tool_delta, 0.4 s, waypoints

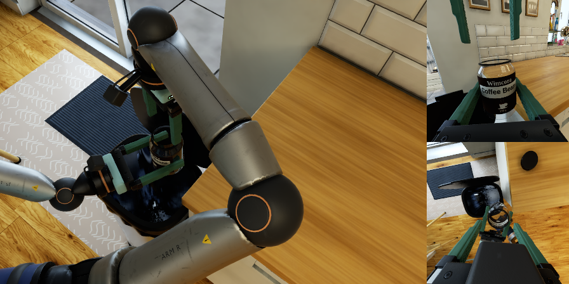R -68 574 389, 0 100 -1, 62 0 -78, 73. L -61 674 389, 88 0 48, 48 -1 -88, 70. Camera 1671, 4 85 52, 100 -5 0

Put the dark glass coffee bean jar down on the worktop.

R499502531500500500499 L500500500500500500491
